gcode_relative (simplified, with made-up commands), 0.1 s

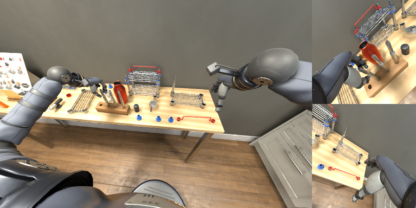R 486 -150 270, 0 0 -100, 100 0 0, 96, tips 15 -12 123, 21 106 124, 4 106 125, -13 107 122, -28 104 102. L 506 445 157, 7 -3 -100, -99 13 -7, 21, tips 15 -29 124, 24 -65 126, 6 -65 125, -10 -41 66, -21 -39 60. Camera 127 19 575, 66 16 -74, 24 -97 0

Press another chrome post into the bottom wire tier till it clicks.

T2 G91 G1 X0.1 Y0.2 Z-6.1 A0.0 B0.0 C0.0 S12.2
T2 M100 (index) 0.1 1.1 -0.9
T2 M100 (middle) 0.0 1.0 0.0
